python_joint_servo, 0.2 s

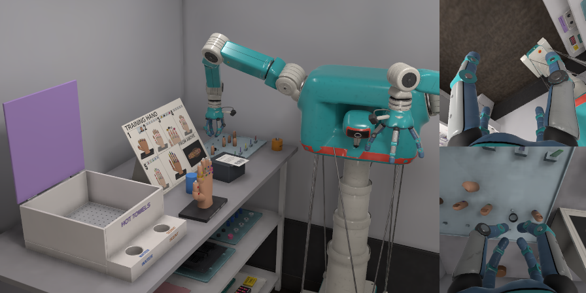R joints 155 102 77 97 66 43 59, -152 -652 84, 2 0 -100, 73 -68 1, 24, tips 0 -18 123, 19 0 123, 0 19 123, -19 0 123. L joints 102 46 -70 82 -73 102 -30, 488 147 350, 0 0 -100, 0 -100 0, 126, tips 0 73 123, 73 0 123, 0 -73 123, -73 0 123. Torso joints 457. Base. Camera 2021 205 921, -87 -33 -36, -36 93 0
right.servo_j([2.697, 1.786, 1.339, 1.701, 1.159, 0.747, 1.027])
right.gripper.move(0.024)
right.move_thumb(0.000, -0.018, 0.123)
right.move_index(0.019, 0.000, 0.123)
right.move_middle(0.000, 0.019, 0.123)
right.move_ring(-0.019, 0.000, 0.123)
left.servo_j([1.787, 0.808, -1.224, 1.436, -1.278, 1.773, -0.522])
left.gripper.move(0.126)
left.move_thumb(0.000, 0.073, 0.123)
left.move_index(0.073, 0.000, 0.123)
left.move_middle(0.000, -0.073, 0.123)
left.move_ring(-0.073, 0.000, 0.123)
torso.move(0.457)
base.move(0.000, 0.000, 0.000)

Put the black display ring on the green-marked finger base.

right.servo_j([2.702, 1.800, 1.346, 1.696, 1.171, 0.732, 1.020])
right.move_thumb(0.000, -0.019, 0.123)
